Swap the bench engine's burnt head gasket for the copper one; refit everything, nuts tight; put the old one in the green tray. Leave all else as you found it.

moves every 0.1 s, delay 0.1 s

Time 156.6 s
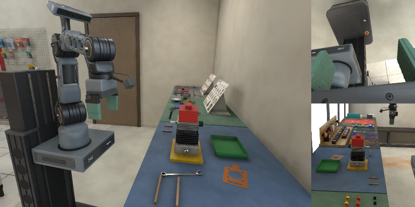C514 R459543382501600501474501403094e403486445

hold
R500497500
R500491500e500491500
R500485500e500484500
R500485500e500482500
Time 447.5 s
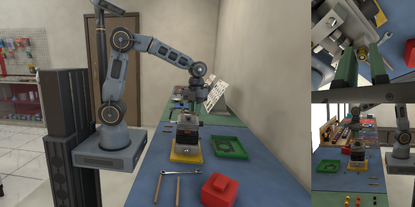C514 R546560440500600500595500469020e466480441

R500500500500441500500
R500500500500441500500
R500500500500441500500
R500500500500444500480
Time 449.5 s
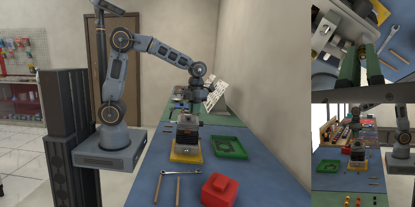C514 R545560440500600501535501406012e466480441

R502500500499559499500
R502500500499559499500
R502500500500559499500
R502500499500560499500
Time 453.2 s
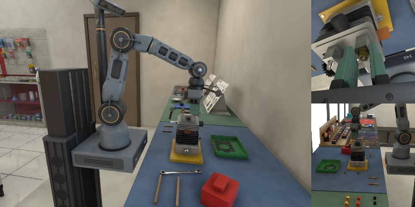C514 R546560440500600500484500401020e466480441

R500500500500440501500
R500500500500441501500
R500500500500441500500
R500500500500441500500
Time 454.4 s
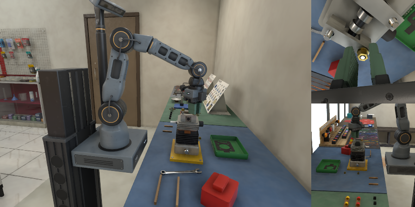C514 R546560440500600500572500569014e466480441

hold
hold
hold
R500500500500504500500
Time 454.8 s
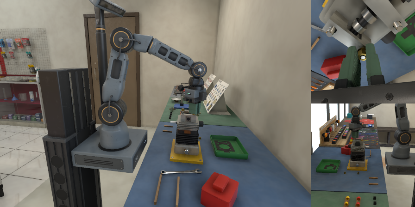C514 R546560440500600500572500569012e466480441

R500500500500524500500
R500500500500546500500
R500500500500557500500
R501500500500559499500
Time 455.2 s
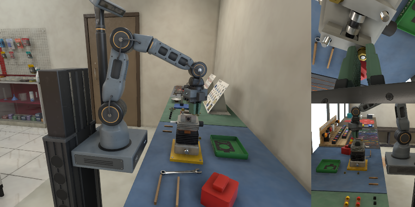C514 R545560440500600500600500510012e466480441

R501500500500559499500
R501500500500559499500
R501500500500560499500
R501500500500560499500
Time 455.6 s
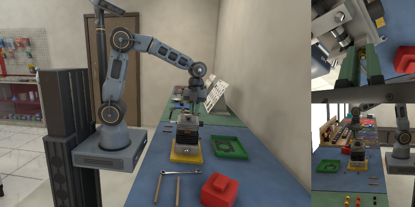C514 R545560440500600500571500430012e466480441

R501500500500559499500
R501500500500559499500
R502500500500559499500
R502500500500559499500
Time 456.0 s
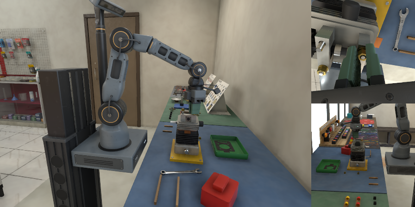C514 R545560440500600500492500400012e466480441

R502500500500559499500
R502500500500560499500
R502500499500560499500
R501500499500559499500
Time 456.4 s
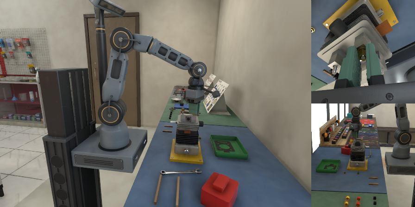C514 R545561440500600501418500442012e466480441

R501500499499559499500
R501500499499559499500
R501500499500559499500
R501500499500559499500
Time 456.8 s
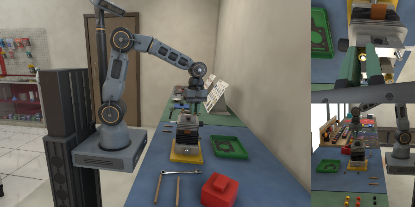C514 R545561441500600500403500525012e466480441

R501500499500560499500
R501500499500560499500
R501500499500559499500
R500500499499555500500
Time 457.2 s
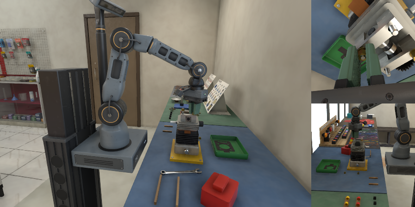C514 R546561440500600501456499590012e466480441

R500500499499535500500
R500500499500513500500
hold
hold
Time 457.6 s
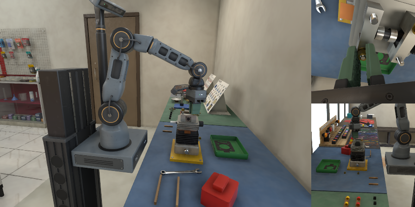C514 R546561440500600501476499597012e466481441

R500500499500500500510
R500500499500500500508
hold
hold
R500500501500496500500
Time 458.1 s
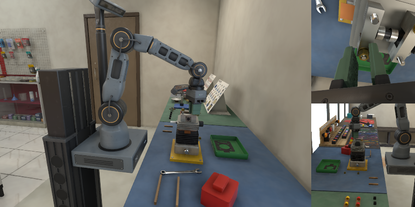C514 R546561440500600501476499597020e466481441

R500500501500475500500
R500500500500453500500
R500500500500443500500
R500500500500441500500
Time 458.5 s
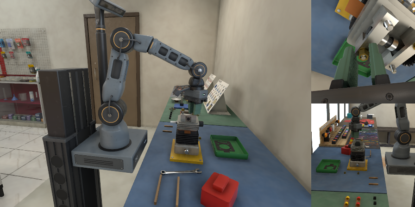C514 R546561440500600500428500570020e466480441

R500500500500441500500
R500500499500441500500
R500500500500441501500
R500500500500441501500
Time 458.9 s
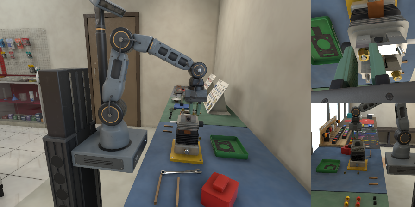C514 R546561440500600500400500490020e466480441

R500500500500441500500
R500500500500440500500
R500500500500440500500
R500500500500441501500
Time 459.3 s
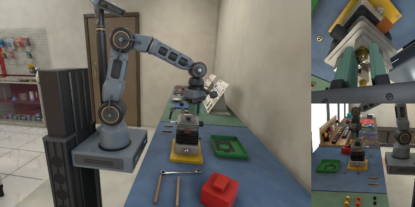C514 R546561440500600500444500417020e466480441

R500500499500441501500
R500500500500441500500
R500500500500441500500
R500499500500441501500
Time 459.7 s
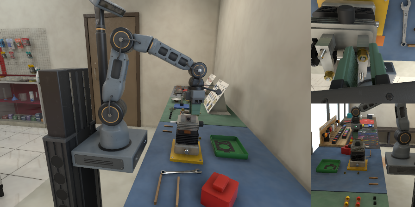C514 R546561440500600500537500407020e466480441

R500499500500441501500
R500500500500441500500
R500500500500440500500
R500500500500440500500
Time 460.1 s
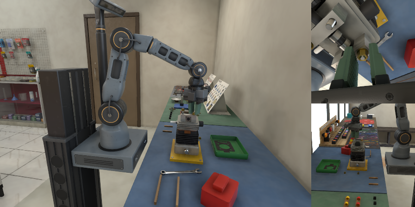C514 R546560440500600500591500459020e466480441

R500500500500441500500
R500500500500441500500
R500500500500441501500
R500500500500445501480
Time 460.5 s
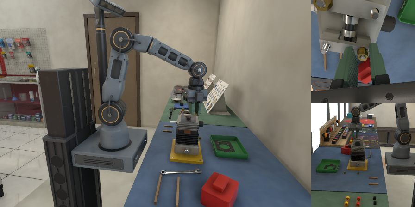C514 R546561440500600500585500552020e466480441

R500500500500465500500
R500500500500487500500
R500500500500498500500
hold
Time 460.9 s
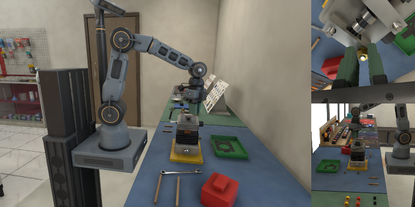C514 R545561440500600500572500569013e466480441

hold
R501500500500504500500
R501500500500523500500
R501500500500545499500
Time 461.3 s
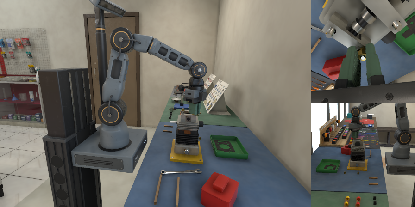C514 R545561440500600500581500559012e466481441

R501500500500556499500
R501500500500558499500
R501500500500557499500
R501500500500557499500
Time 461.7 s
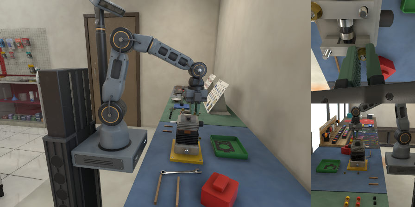C514 R545561440500600500598500481012e466480441

R501500500500557499500
R501500500500557499500
R501500500500557499500
R501500500500557499500
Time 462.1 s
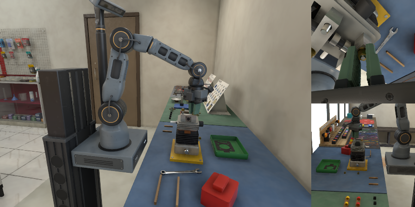C514 R545561440500600500543500410012e466480441

R501500500500556500500
R501500500500555500500
R501500500500555499500
R501500500500555499500
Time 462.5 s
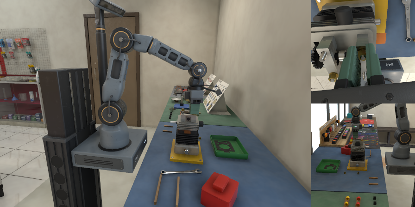C514 R545561440500600501465500406012e466480441

R501500499500554499500
R501500499500553500500
R501500499500552500500
R501500499499551499500
